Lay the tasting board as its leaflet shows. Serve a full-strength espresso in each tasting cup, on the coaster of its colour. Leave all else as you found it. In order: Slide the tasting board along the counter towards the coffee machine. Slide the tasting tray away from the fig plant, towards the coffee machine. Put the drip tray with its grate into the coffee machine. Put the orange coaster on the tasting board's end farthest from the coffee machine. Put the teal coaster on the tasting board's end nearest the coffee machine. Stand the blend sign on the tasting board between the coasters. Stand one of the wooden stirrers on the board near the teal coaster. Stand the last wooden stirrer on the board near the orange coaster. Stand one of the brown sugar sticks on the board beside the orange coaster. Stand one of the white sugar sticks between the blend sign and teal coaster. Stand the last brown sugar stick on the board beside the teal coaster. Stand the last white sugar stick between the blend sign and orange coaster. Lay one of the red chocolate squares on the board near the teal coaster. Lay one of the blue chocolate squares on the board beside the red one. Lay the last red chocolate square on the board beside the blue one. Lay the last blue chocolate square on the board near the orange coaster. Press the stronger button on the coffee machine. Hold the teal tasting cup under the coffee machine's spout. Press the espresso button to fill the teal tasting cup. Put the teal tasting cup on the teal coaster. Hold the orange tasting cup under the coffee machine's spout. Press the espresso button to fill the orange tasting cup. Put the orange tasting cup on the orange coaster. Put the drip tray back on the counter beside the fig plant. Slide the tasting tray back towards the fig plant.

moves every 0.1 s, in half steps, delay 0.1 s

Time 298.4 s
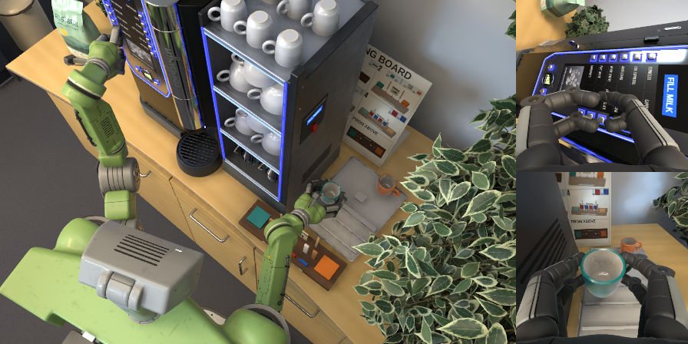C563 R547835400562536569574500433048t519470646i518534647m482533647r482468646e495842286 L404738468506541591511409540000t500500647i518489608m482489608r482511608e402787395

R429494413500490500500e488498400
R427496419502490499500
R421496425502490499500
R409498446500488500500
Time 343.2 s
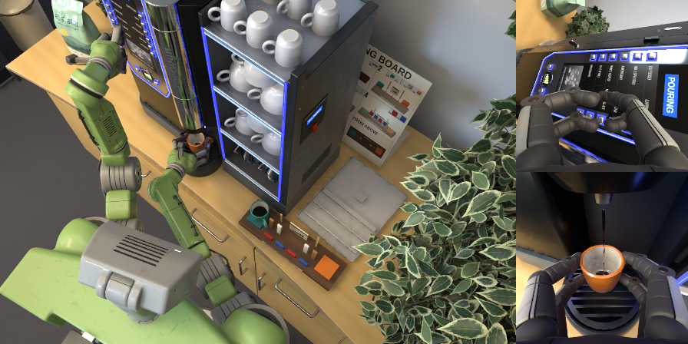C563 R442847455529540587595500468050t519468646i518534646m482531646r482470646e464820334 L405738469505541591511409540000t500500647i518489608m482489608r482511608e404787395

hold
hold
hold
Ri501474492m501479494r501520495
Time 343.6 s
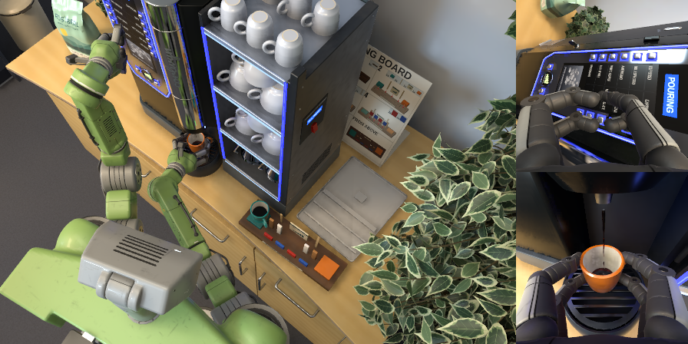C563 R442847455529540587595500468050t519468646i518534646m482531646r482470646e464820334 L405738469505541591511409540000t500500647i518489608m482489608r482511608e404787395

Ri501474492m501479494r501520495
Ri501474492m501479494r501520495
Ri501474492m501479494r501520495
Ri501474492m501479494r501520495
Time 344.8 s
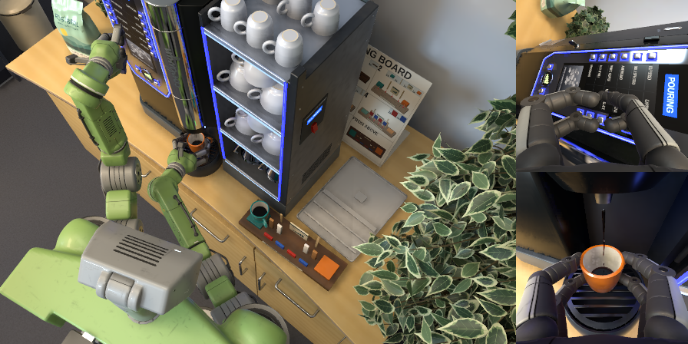C563 R442847455529540587595500468050t519468646i518534646m482531646r482470646e464820334 L405738469505541591511409540000t500500647i518489608m482489608r482511608e404787395

Ri501474492m501479494r501520495
Ri501474492m501479494r501520495
Ri501474492m501479494r501520495
Ri501474492m501479494r501520495
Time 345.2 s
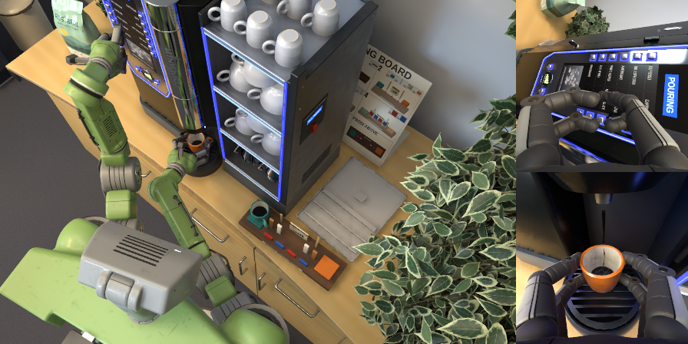C563 R442847455529540587595500468050t519468646i518534646m482531646r482470646e464820334 L405738469505541591511409540000t500500647i518489608m482489608r482511608e404787395

Ri501474492m501479494r501520495
Ri501474492m501479494r501520495
Ri501474492m501479494r501520495
Ri501474491m501479494r501520495
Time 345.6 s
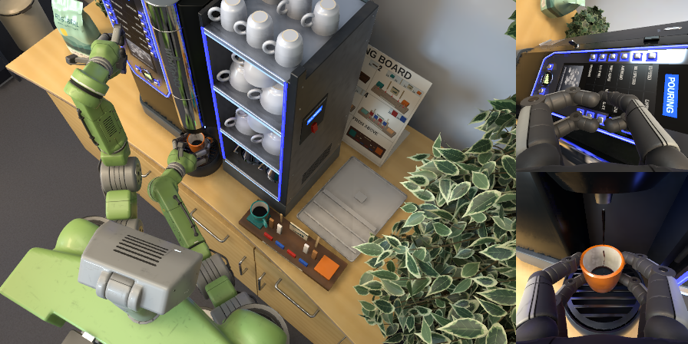C563 R442847455529540587595500468050t519468646i518534646m482531646r482470646e464820334 L405738469505541591511409540000t500500647i518489608m482489608r482511608e404787395

Ri501474491m501479494r502520495
Ri501474492m502479494r502520495
Ri501474492m502479494r502520495
Ri501474492m502479494r502520495
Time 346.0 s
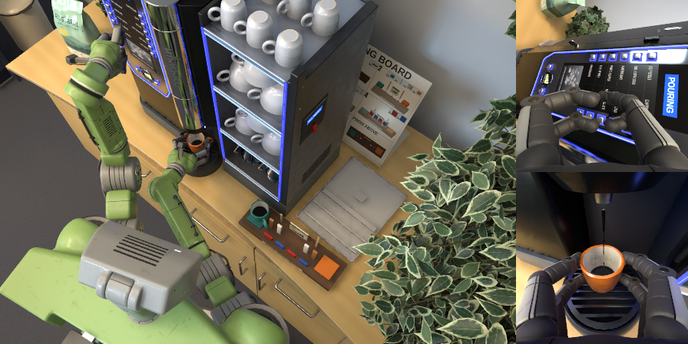C563 R442847455529540587595500468050t519468646i518534646m482531646r482470646e464820334 L405738469505541591511409540000t500500647i518489608m482489608r482511608e404787395

Ri501474492m502479494r502520495
Ri502474492m502479494r502520495
Ri502474492m502479494r502520495
Ri502474492m502479494r502520495
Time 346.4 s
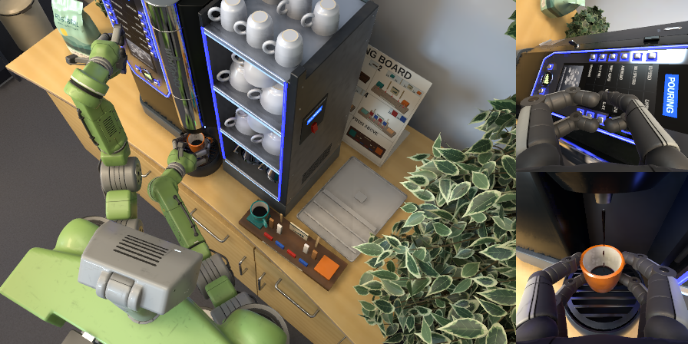C563 R442847455529540587595500468050t519468646i518534646m482531646r482470646e464820334 L405738469505541591511409540000t500500647i518489608m482489608r482511608e404787395

Ri502474492m502479494r502520495
Ri502474492m502479494r502520495
Ri502474492m502479494r502520495
Ri502474492m502479494r502520495
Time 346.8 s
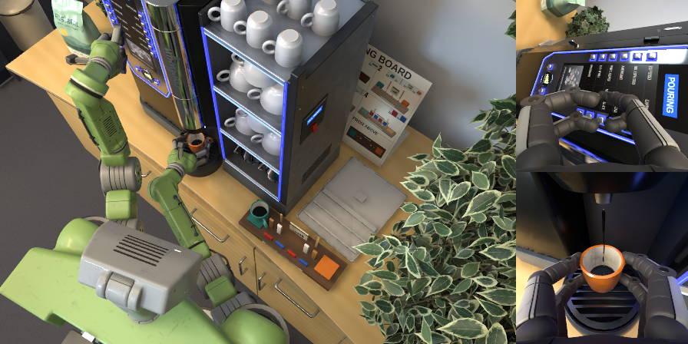C563 R442847455529540587595500468050t519468646i518534646m482531646r482470646e464820334 L405738469505541591511409540000t500500647i518489608m482489608r482511608e404787395

Ri502474492m502479494r502520495
Ri502474492m502479494r502520495
Ri502474492m502479494r502520495
Ri502474492m502479494r502520495
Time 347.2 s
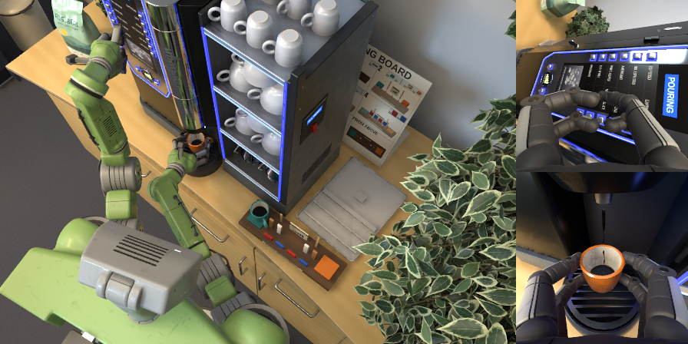C563 R442847455529540587595500468050t519468646i518534646m482531646r482470646e464820334 L405738469505541591511409540000t500500647i518489608m482489608r482511608e404787395

Ri502474492m502479494r502520495
Ri502474492m502479494r502520495
Rt499516495i502474492m502479494r502520495
Ri502474492m502479494r502520495
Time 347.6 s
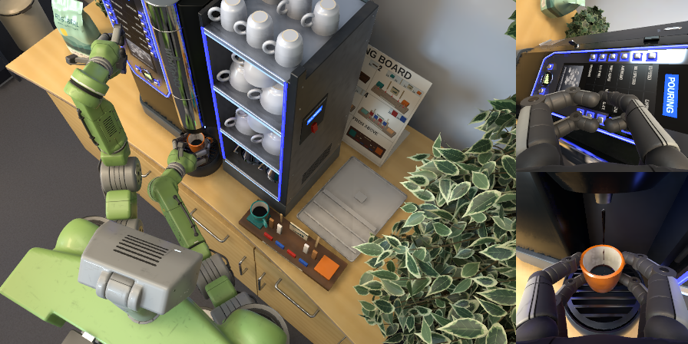C563 R442847455529540587595500468050t519468646i518534646m482531646r482470646e464820334 L405738469505541591511409540000t500500647i518489608m482489608r482511608e404787395

Ri502474492m502479494r502520495
Rt500516496i502474493m502479495r502520496
Ri502475492m502479494r502520495
Ri502475492m502479494r502520495
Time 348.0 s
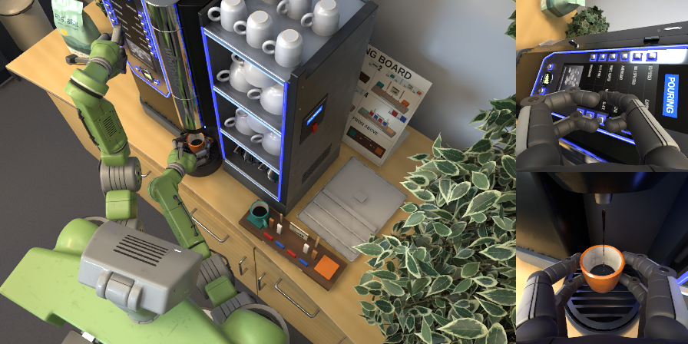C563 R442847455529540587595500468050t518468646i518534646m482531646r482469646e464820334 L405738469505541591511409540000t500500647i518489608m482489608r482511608e404787395

Ri502475492m502479494r502520495
Ri502475493m502479494r502520495
Ri502475493m502479494r502520495
Ri502475493m502479494r502520495
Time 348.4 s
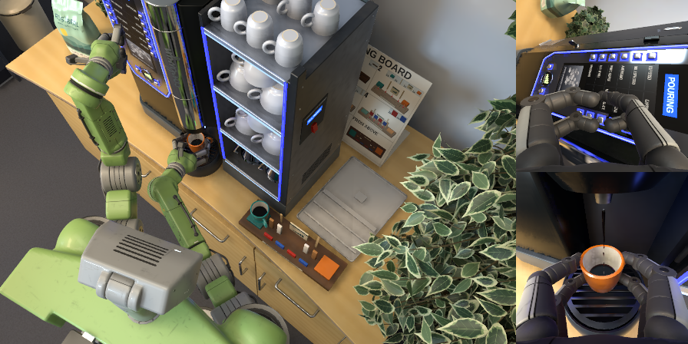C563 R442847455529540587595500468050t518468646i518534646m482531646r482469646e464820334 L405738469505541591511409540000t500500647i518489608m482489608r482511608e404787395

Ri502475493m502479494r502520495
Ri502475493m502479494r502520495
Ri502475493m502479494r502520495
Ri502475493m502479494r502520495
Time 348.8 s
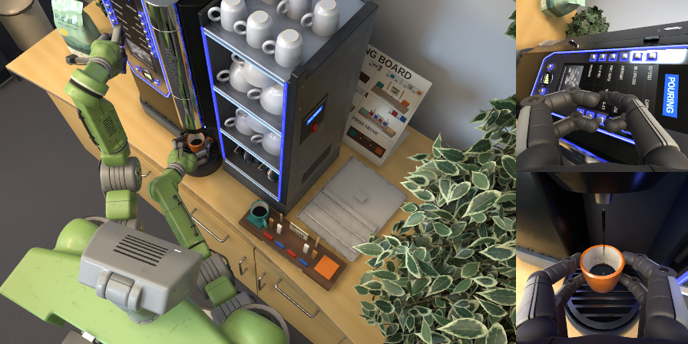C563 R442847455529540587595500468050t518468646i518534646m482531646r482469646e464820334 L405738469505541591511409540000t500500647i518489608m482489608r482511608e404787395

Ri501475493m502479494r502520495
Ri501475493m502479494r502520495
Ri501475493m502479494r502520495
Ri501475493m501479494r501520495
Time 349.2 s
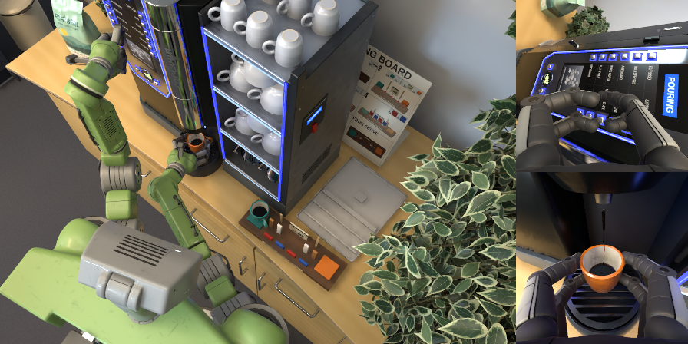C563 R442847455529540587595500468050t518468646i518534646m482531646r482469646e464820334 L405738469505541591511409540000t500500647i518489608m482489608r482511608e404787395

Ri501475493m501479494r501520495
Ri501475493m501479494r501520495
Ri501475493m501479494r501520495
Ri501475493m501479494r501520495
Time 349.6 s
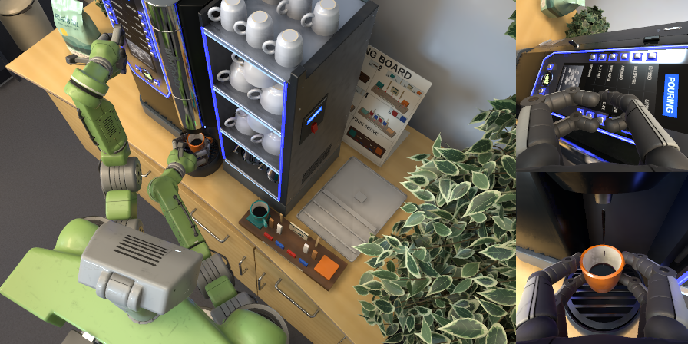C563 R442847455529540587595500468050t518468646i518534646m482531646r482469646e464820334 L405738469505541591511409540000t500500647i518489608m482489608r482511608e404787395

Ri501475493m501479494r501520495
Ri501475493m501479494r501520495
Ri501475493m501479494r501520495
Ri501475493m501479494r501520495
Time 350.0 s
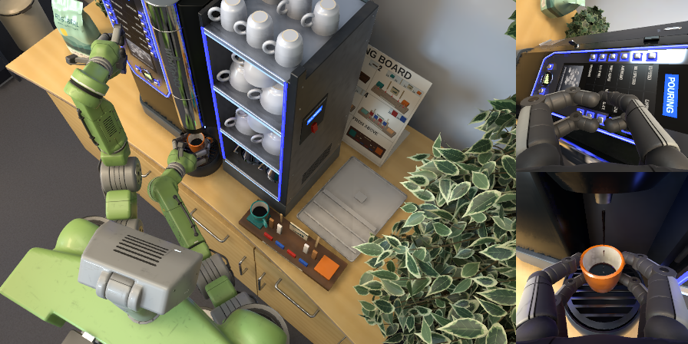C563 R442847455529540587595500468050t518468646i518534646m482531646r482469646e464820334 L405738469505541591511409540000t500500647i518489608m482489608r482511608e404787395

Ri501475493m501479494r501520495
Ri501475493m501479494r501520495
Ri501475493m501479494r501520495
Ri501475493m501479494r501520495
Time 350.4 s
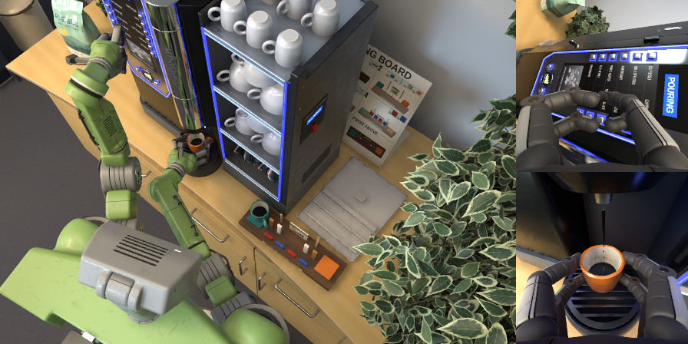C563 R442847455529540587595500468050t518468646i518534646m482531646r482469646e464820334 L405738469505541591511409540000t500500647i518489608m482489608r482511608e404787395

Ri501475493m501479494r501520495
Ri501475493m501479494r501520495
Ri501475493m501479494r501520495
Rt500519496i500473493m500475493r500524493
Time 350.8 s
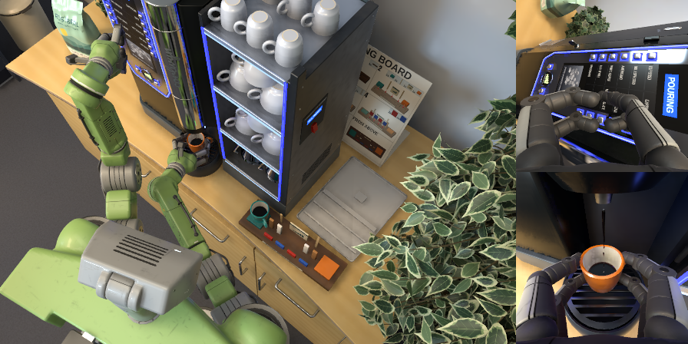C563 R442847455529540587595500468050t518468646i518534646m482531646r482469646e464820334 L405738469505541591511409540000t500500647i518489608m482489608r482511608e404787395

hold
hold
hold
hold
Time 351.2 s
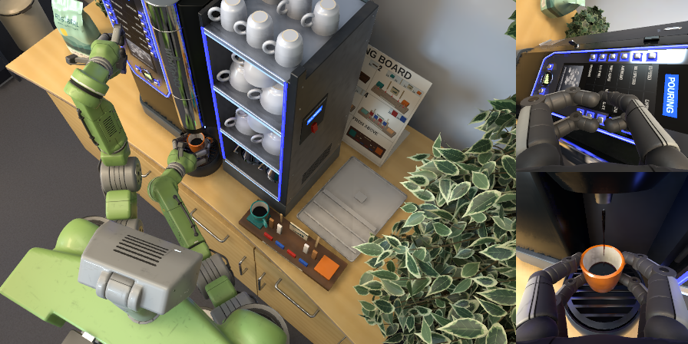C563 R442847455529540587595500468050t519468646i518534646m482531646r482470646e464820334 L405738469505541591511409540000t500500647i518489608m482489608r482511608e404787395

hold
hold
hold
hold
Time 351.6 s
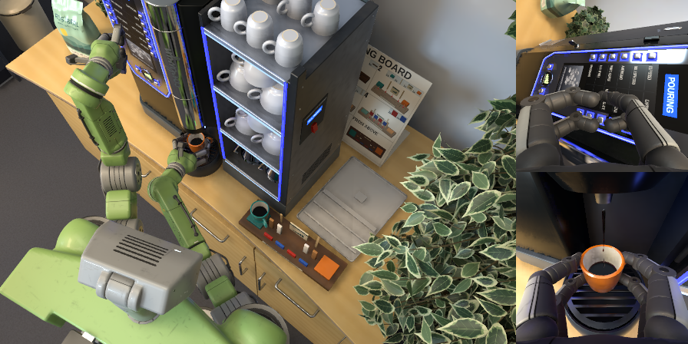C563 R442847455529540587595500468050t519468646i518534646m482531646r482470646e464820334 L405738469505541591511409540000t500500647i518489608m482489608r482511608e404787395

hold
hold
hold
hold
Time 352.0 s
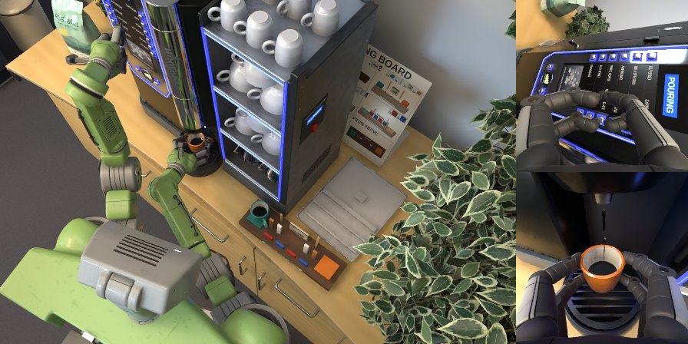C563 R442847455529540587595500468050t519468646i518534646m482531646r482470646e464820334 L405738469505541591511409540000t500500647i518489608m482489608r482511608e404787395

hold
hold
hold
hold
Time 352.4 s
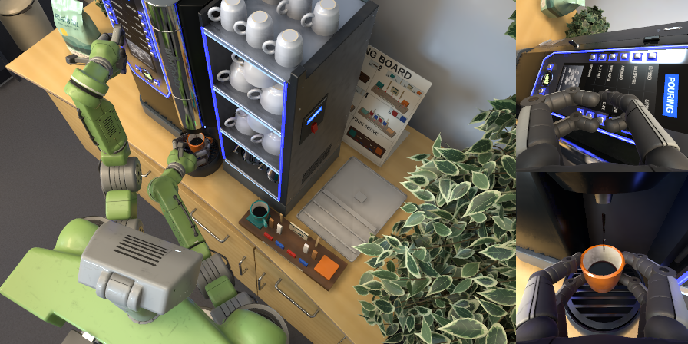C563 R442847455529540587595500468050t519468646i518534646m482531646r482470646e464820334 L405738469505541591511409540000t500500647i518489608m482489608r482511608e404787395

hold
hold
hold
hold
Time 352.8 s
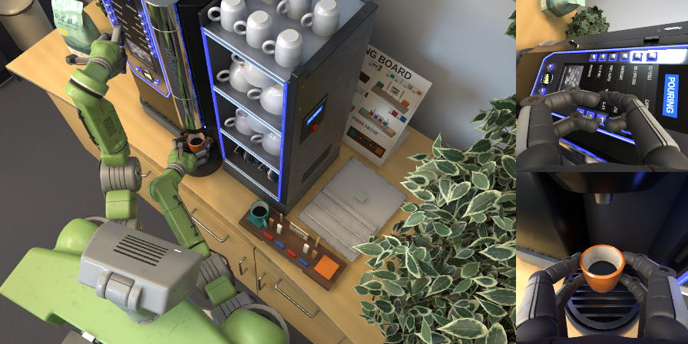C563 R442847455529540587595500468050t519468646i518534646m482531646r482470646e464820334 L405738469505541591511409540000t500500647i518489608m482489608r482511608e404787395

hold
hold
hold
hold
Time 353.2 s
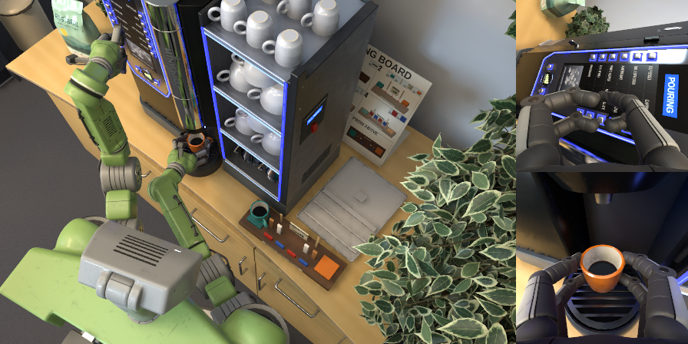C563 R442847455529540587595500468050t519468646i518534646m482531646r482470646e464820334 L405738469505541591511409540000t500500647i518489608m482489608r482511608e404787395

hold
hold
hold
hold
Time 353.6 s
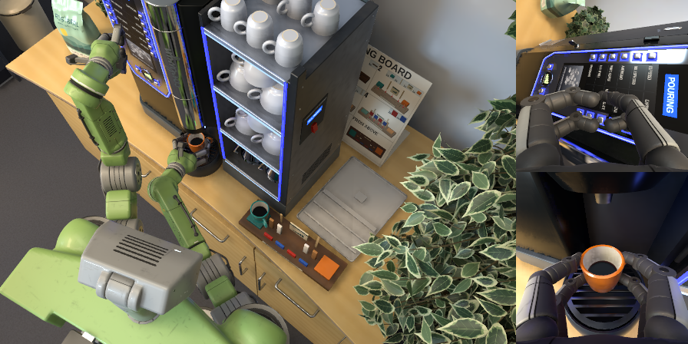C563 R442847455529540587595500468050t519468646i518534646m482531646r482470646e464820334 L405738469505541591511409540000t500500647i518489608m482489608r482511608e404787395

hold
hold
hold
hold
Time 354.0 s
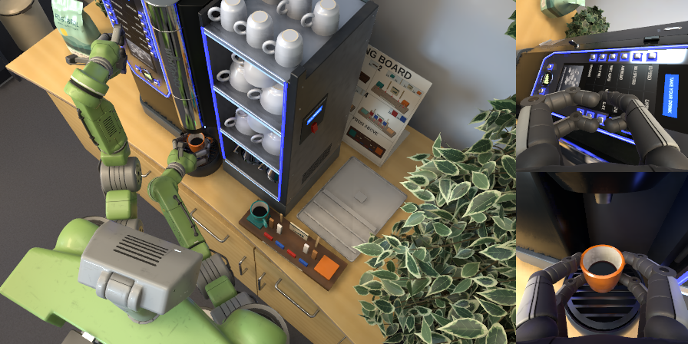C563 R442847455529540587595500468050t519468646i518534646m482531646r482470646e464820334 L405738469505541591511409540000t500500647i518489608m482489608r482511608e404787395

hold
R500490494 L494502483
R498482490 L485506471
R493480477 L480506465500498500500
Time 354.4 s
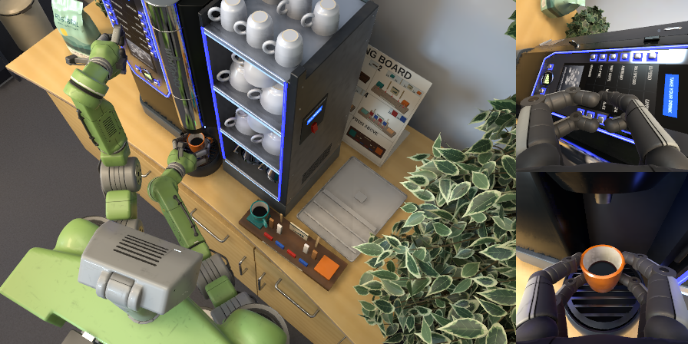C563 R442846455529540587595500468050t519468646i518534646m482531646r482470646e464820334 L404739467505541591510409540000t500500647i518489608m482489608r482511608e402788394

R490486461 L480504465500496500500
R487488447 L480506465
R490490440 L482506464500498500500
R506488431 L480506465500496500500
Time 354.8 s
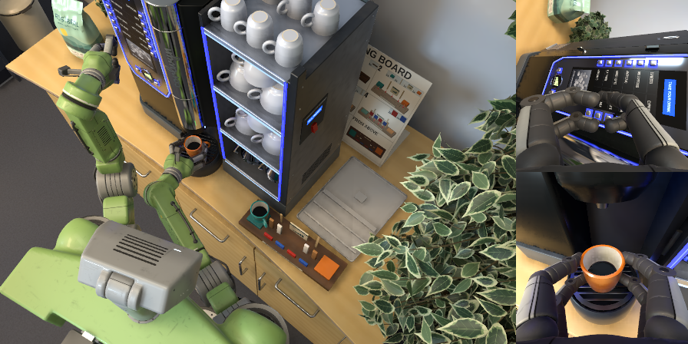C563 R440844445529540587595500469050t519468646i518534646m482531646r482470646e465825326 L399740460503540591509409540000t500500647i518489608m482489608r482511608e399791390

R526482428 L481506467
R549478430 L484508468498498501500
R567476434 L484506470
R579476436 L490502480500498500500
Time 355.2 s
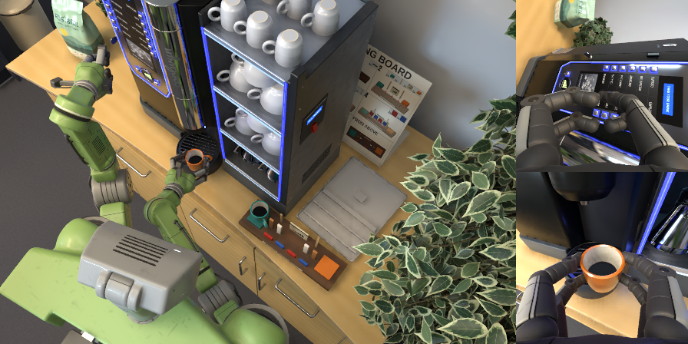C563 R446840432528540587595500469050t519468646i518534646m482531646r482470646e473833313 L395742454501541591509409540000t500500647i518489608m482489608r482511608e396793386

R579474438
R579474438
R579476436
R576480435500500500500
